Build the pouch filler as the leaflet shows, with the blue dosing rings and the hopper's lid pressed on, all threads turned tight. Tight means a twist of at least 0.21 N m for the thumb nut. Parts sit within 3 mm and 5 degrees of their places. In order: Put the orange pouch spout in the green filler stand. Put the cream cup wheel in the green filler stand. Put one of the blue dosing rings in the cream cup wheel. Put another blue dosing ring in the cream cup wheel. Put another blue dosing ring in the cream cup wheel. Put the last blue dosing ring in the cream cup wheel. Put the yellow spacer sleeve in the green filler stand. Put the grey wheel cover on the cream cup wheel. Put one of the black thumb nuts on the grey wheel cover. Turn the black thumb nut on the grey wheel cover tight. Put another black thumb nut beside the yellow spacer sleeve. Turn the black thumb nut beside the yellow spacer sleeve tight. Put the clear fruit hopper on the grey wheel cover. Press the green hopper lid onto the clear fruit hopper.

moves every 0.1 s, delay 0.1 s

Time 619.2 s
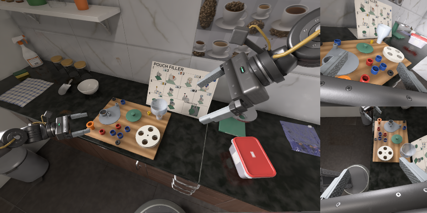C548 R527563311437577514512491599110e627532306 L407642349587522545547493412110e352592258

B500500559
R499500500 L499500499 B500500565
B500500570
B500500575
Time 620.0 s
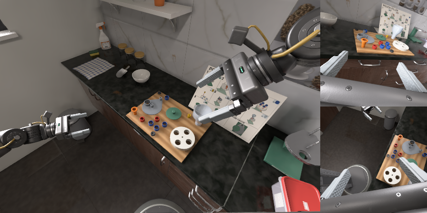C548 R526563311437577514512491599110e630532302 L407642349587522545547493412110e353592262

B500500588
B500500588
B500500587
B500500588
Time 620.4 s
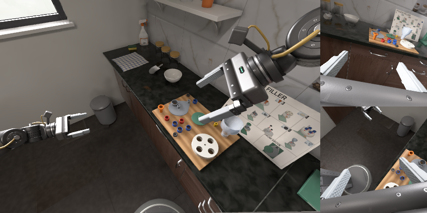C548 R526563311438577514512491599110e627532306 L407642349587522545547493412110e352592257

B500500586
B500500582
B500500579
B500500576
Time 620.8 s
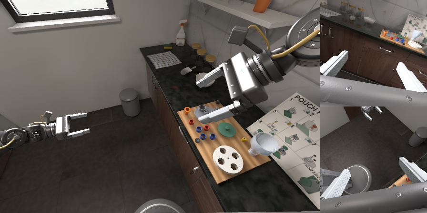C548 R526563311438577514512491599110e630532303 L407642349587522545547493412110e354592262

B500500571
B500500564
B500500560
B500500553
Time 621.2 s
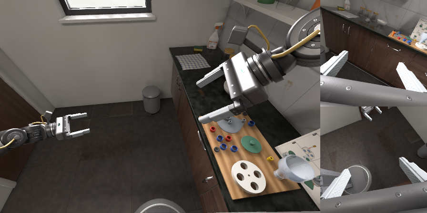C548 R526563311438577514512491599110e629532304 L407642349587521545547493412110e353592261

B500500546
B500500539
L501500500 B500500532
L502500501 B500500524
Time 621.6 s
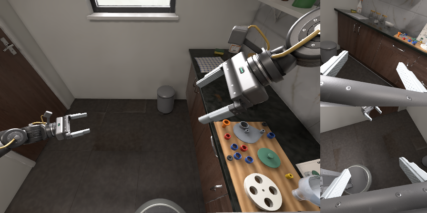C548 R526563311438577514512491599110e627532307 L407642349587521545547493412110e352592258

R501500499 B500500516
R502500499 L502499501 B500500508
B495500503
B485500500
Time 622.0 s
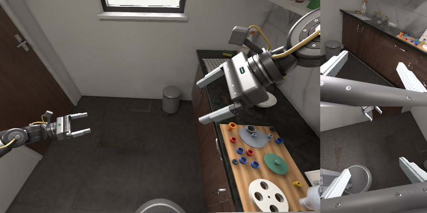C548 R527563311438577514512491599110e627532306 L407642349587521545547493412110e353592258

B471500499
B458500499
B446500499
B440500499
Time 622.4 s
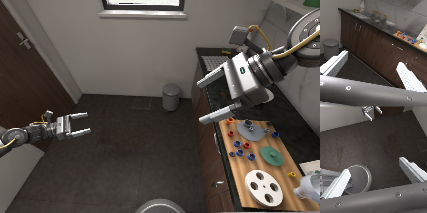C549 R527563311437577514512492599110e627532308 L407642349587522545547493412110e352592259

L500499498 B436500499
B436500499
B438500500
R500500501 B445500500
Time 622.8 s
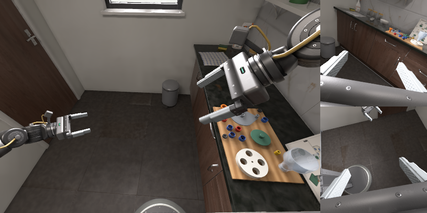C548 R527563311437577514512491599110e627532310 L407642349587522545547493412110e352592261

B455500500
B468500500
B481500500
B494500498
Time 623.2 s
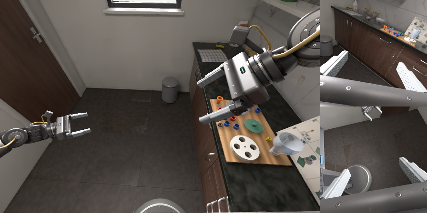C548 R527563311437577515512491599110e627532309 L407641350587521545547494412110e352593261

B500500493
B501500486
B500500477
L502498498 B500500469
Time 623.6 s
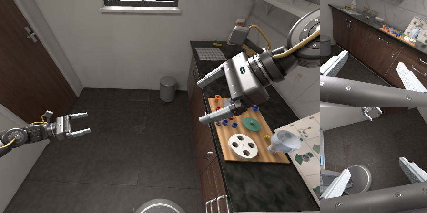C549 R527563311438577514512491599110e627532306 L408642349587522545547493412110e352592256

R502499497 B500500462
B500500455
B500500448
B501500442
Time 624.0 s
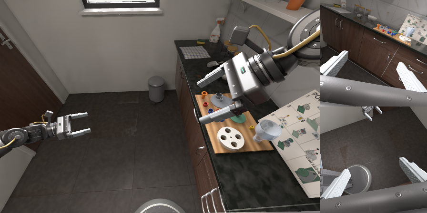C548 R527563311438577514512491599110e626532309 L408642349587521545547493412110e352593255

L501500500 B501500436
B500500431
R502500499 B499500426
L501499500 B500500422
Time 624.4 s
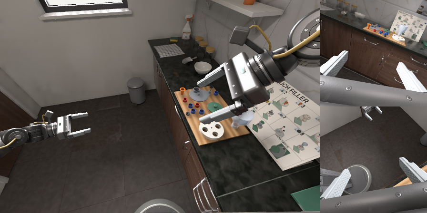C548 R527563311438577514512491599110e625532309 L408642349587521545547493412110e352593254

Re502497497 B500500418
B500500416
B500500414
B500500413
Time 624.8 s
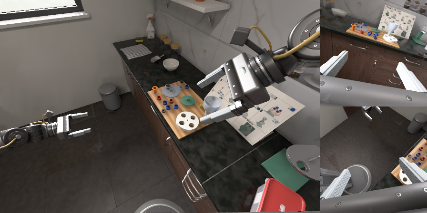C548 R527563311438577514512491599110e626531309 L408642349587522545547493412110e351593254

B500500411
B500500412
B500500413
B500500414
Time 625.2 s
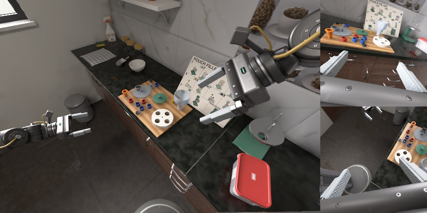C548 R527563311437577514512491599110e625531309 L408642349587522545547493412110e351593253

B500500418
B500500419
B500500424
B500500427
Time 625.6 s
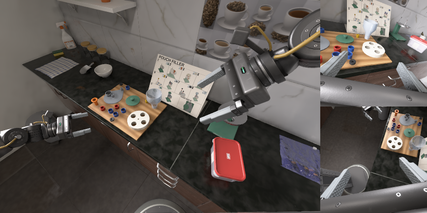C548 R527563311437577514512491599110e626531309 L408642349587522545547493412110e351593254

B500500433
B500500438
B500500446
L499500499 B500500451
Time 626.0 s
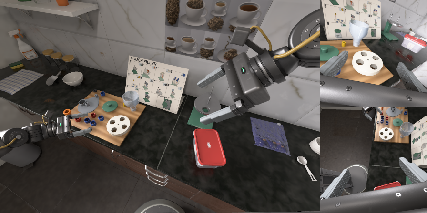C548 R527563311437577514512491599110e626531308 L408642349587522545547493412110e352593255

R499500500 B500500458
B500500466
R499500500 B500500474
L499500499 B500500481
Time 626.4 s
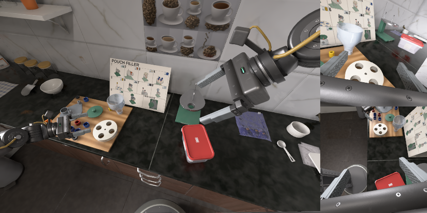C548 R527563311437577514512491599110e628531305 L408642349587522545547493412110e352593258

L498500499 B500500489
R499499500e498503503
hold
R499500500
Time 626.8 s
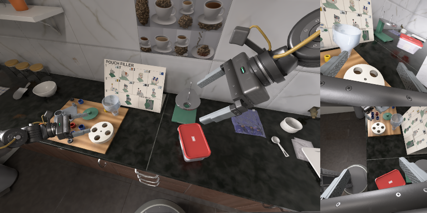C548 R527563311437577514512491599110e628531306 L407642349587522545547493412110e352592258

hold
hold
hold
hold
L500501501498499501500
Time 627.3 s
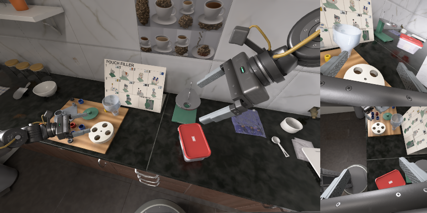C548 R527563311437577514512491599110e627532306 L407642349587522545547493412110e352592258

L499505505495498502500
L498508509491496504500e499494507
L496513512486493506500e498490510
L491516515482489508500e497485511
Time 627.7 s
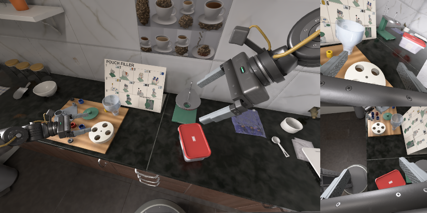C548 R527563311438577514512491599110e627532306 L407644351584528546550488414110e352592259

L486518517479485510500e497483512
L479519518477481512500e496480513
L470519518477477514500e496479513
L460517517478472514500e495475512
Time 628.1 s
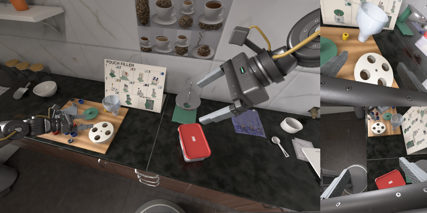C548 R527563311438577514512491599110e627532306 L401651358569552551569474432110e351586264

L450513515480468515500e495472511
L441508513483464515500e495472510
L433500509487461516500e495473507
L429494505492459515500e495472504
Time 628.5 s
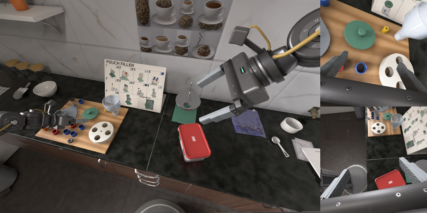C548 R527563311438577514512491599110e627532306 L381655363534575557594477475110e349576268

L426486501497459515500e495472502
L426480497501459514500e495474499
L430475493504462513500e496479498
L436472490507465511500e496481496
